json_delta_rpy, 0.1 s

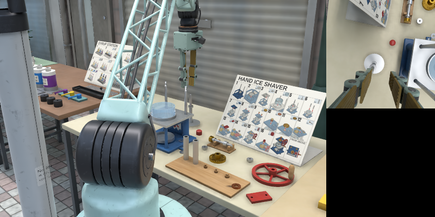R 515 -826 230, -1 1 -100, 0 100 1, 45. Base. Camera -507 412 686, 65 -68 -35, -73 -69 -3

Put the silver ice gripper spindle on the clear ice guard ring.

{"arm": {"position": {"x": 1.1, "y": -7.1, "z": -5.6}}}
